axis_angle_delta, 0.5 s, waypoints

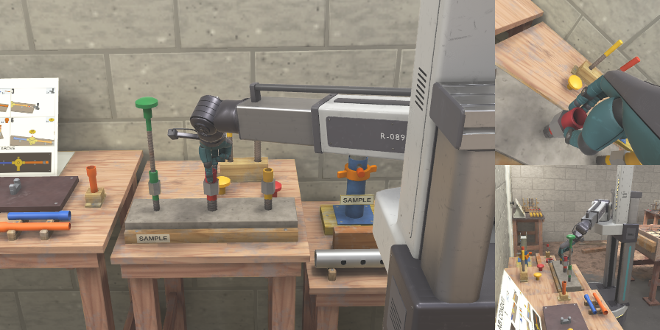R 494 552 915, 0 1 -100, 100 -5 -1, 23, tips 14 27 122, 24 65 123, 6 67 122, -8 28 65, -17 31 57. Base. Camera -830 449 1566, 90 1 -43, 0 -100 -2

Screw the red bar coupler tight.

position: 0.0 0.0 0.0; rotation: -0.05 -0.01 -1.00 28.0; gripper: 3.2; thumb: 0.1 -0.5 0.0; index: -0.1 0.5 0.0; middle: 0.0 0.4 0.0; ring: 0.0 0.0 -0.1; little: 0.1 0.0 0.1
base: 0.0 0.0 0.0
